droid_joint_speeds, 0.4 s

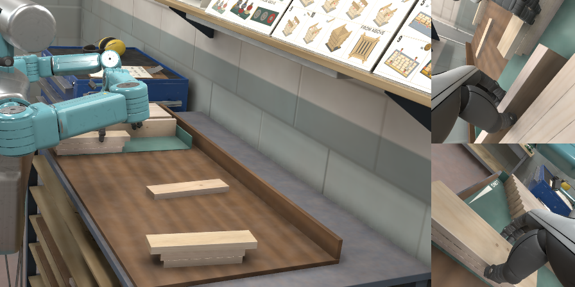R joints 110 -13 -94 74 101 -50 -4, 420 232 68, 0 0 -100, 1 100 0, 52, tips 15 14 124, 21 81 125, 4 81 125. L joints 87 67 -66 88 113 -68 -80, 569 338 61, 36 0 -93, -3 100 -1, 12, tips 16 -30 124, 21 -57 125, 4 -58 125. Torso joints 202. Base. Camera -123 -1660 696, 43 85 -31, 90 -42 10

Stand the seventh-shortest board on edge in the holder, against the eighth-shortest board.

[0.05, 0.13, 0.13, 0.11, 0.03, -0.03, -0.01, 0.62, 0.000, 0.000, 0.000, 0.000, 0.000, 0.000, 0.000, 0.000, 0.000, 0.10, -0.01, -0.04, 0.11, -0.23, -0.04, 0.23, 0.85, -0.002, 0.044, 0.012, 0.002, -0.029, 0.009, -0.001, -0.017, 0.006, 0.000, 0.000, 0.000, 0.000]
